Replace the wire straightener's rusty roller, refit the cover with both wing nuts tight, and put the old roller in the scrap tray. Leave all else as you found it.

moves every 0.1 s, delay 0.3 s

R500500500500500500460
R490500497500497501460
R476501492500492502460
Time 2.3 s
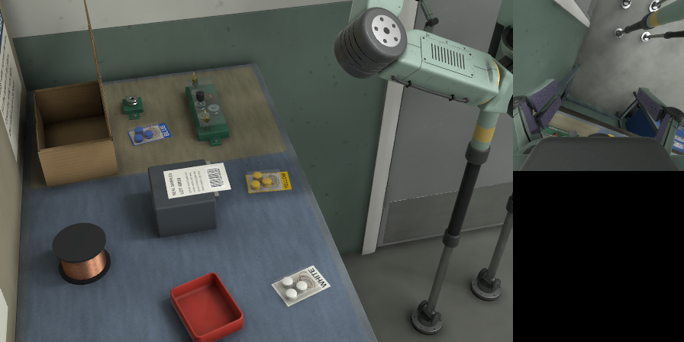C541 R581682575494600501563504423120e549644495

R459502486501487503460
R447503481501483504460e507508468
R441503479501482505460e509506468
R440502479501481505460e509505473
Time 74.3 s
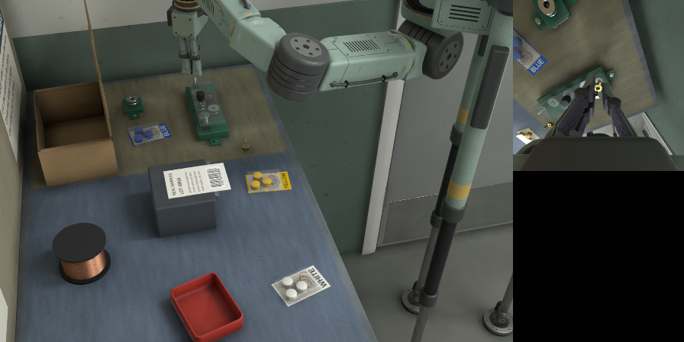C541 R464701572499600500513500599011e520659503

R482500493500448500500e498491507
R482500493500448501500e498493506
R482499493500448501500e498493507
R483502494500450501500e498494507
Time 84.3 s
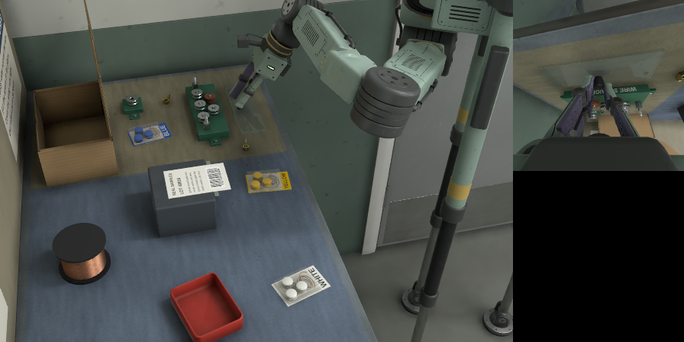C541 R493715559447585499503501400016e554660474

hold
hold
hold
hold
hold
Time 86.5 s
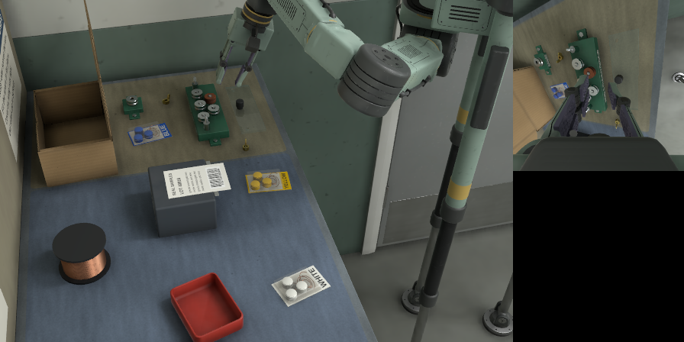C541 R486701560466594500589532532032e548651480

R493501501514448494500e487507505
R493501501513447494500
R493501501512447495500
R493500500511448495500e495491508
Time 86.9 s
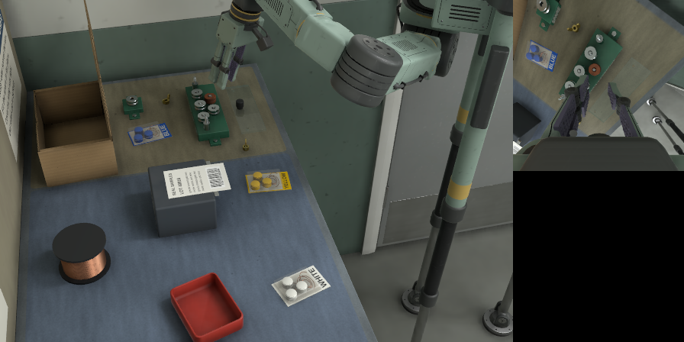C541 R484701560474596500551514585032e544650483

R493500501510447495500e490502507
R492501501509446494500e488505507
R493502501508446494500e490499508
R493501500506446494500
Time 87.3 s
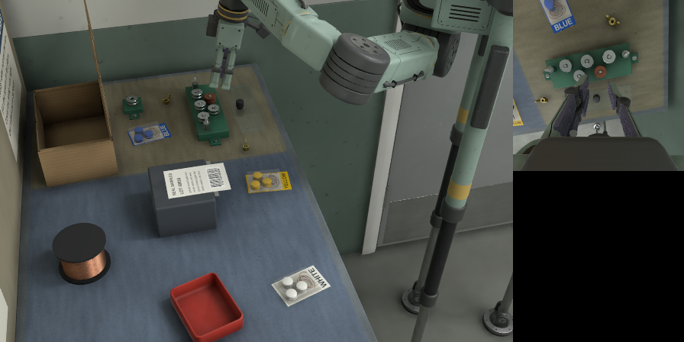C541 R481702560482598500479497598032e541650486

R493500501505446495500e490501508
R493501501504446495500e489504508
R493502501502447495500e492497509
R494505501501449495500e494491510
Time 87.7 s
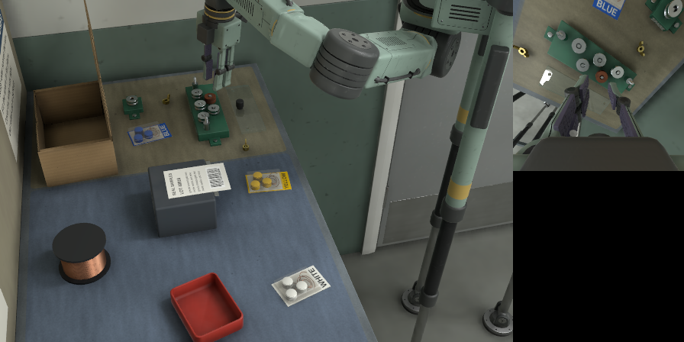C541 R478702561492600500416493554032e536650489

R496515501501465496500e496498505
R498524500501484498500e497505500
R500519499500496500500e498507498
hold
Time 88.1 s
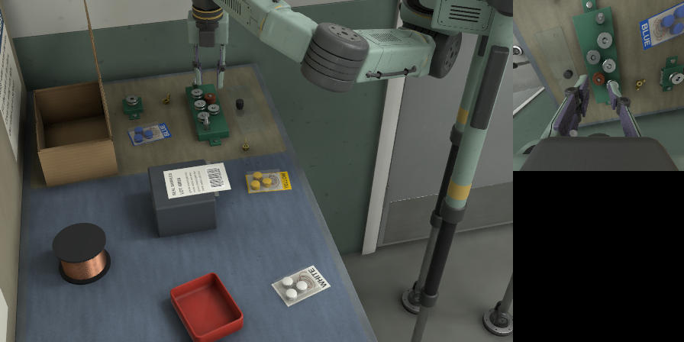C541 R475704561499600500401499485032e533649493

R500500500
hold
hold
hold
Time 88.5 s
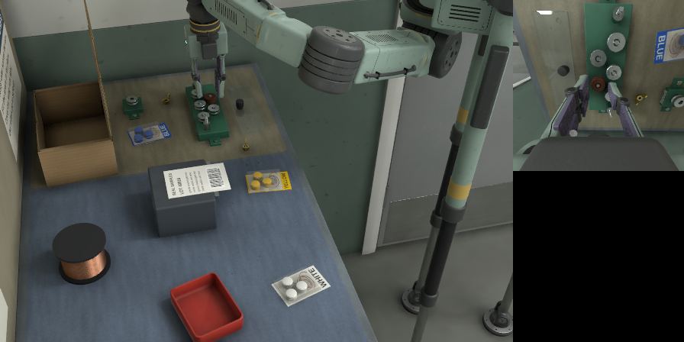C541 R475710561500600500402500478032e533650492

R500501500
R500503500
R500506500500499500500
R500506500
R501506500
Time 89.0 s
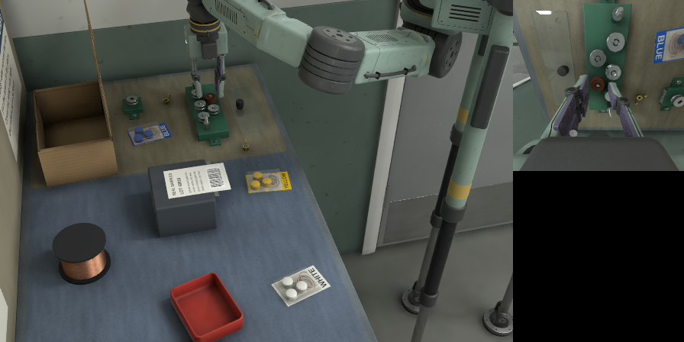C541 R475710561500600500402500478032e533651492

R501506500
R500506500
R500504500
R500502501
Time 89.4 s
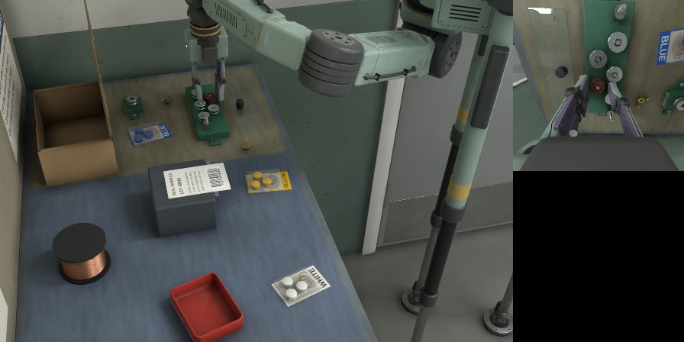C541 R475713561500600500403500477032e533652492

hold
R500500500500500500486
hold
hold
hold
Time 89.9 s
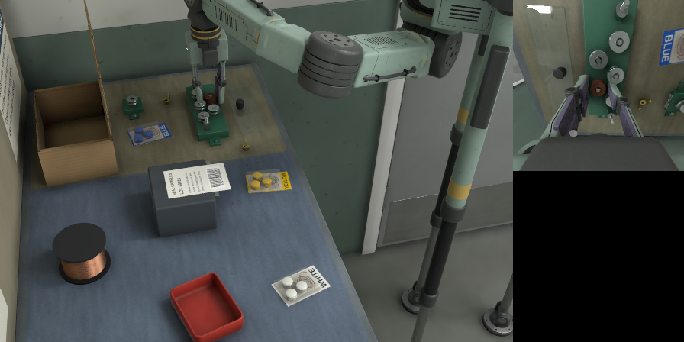C541 R475714561500600500403500477032e532652491

hold
hold
R500500500500500500494
hold
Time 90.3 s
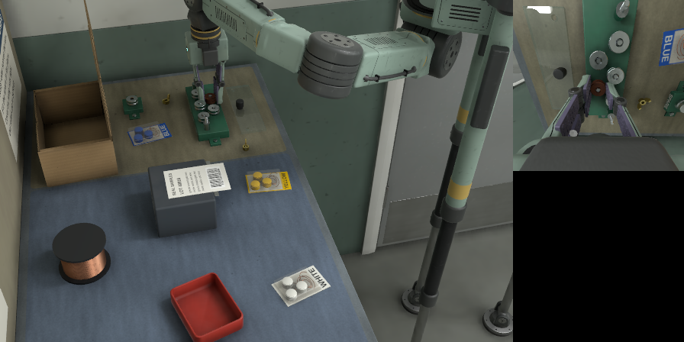C541 R475714561500600500403500477024e532652491

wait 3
R500492500
R500483500
R499473498
R497469492e506486502
R491478473e512491494
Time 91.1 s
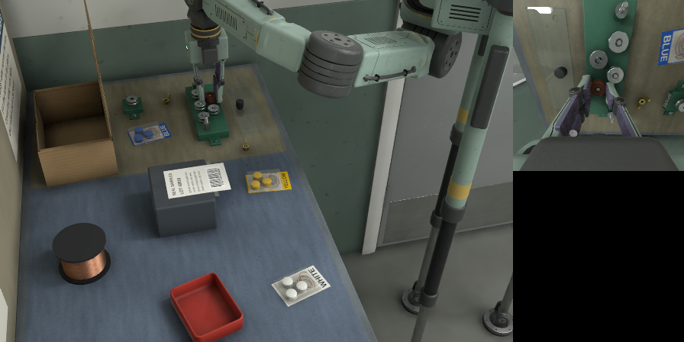C541 R475709561500600500403500477024e533651492

R486489454e516500486
R482498443e517507482
R482500442e514508485
R482500442e512507488
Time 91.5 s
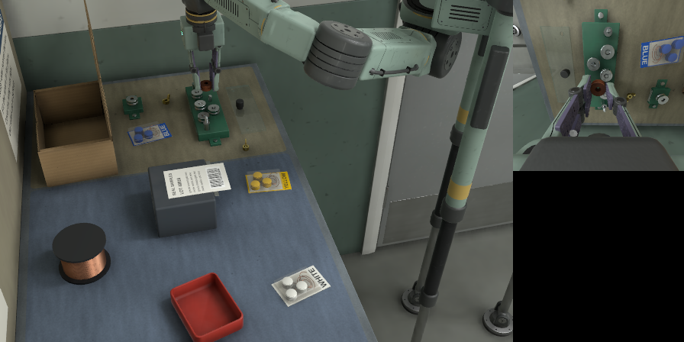C541 R471702548500600501403500477024e537648489

R483501444e510507490
R484509447e507510491
R486520454e504513492
R491533472e501517493
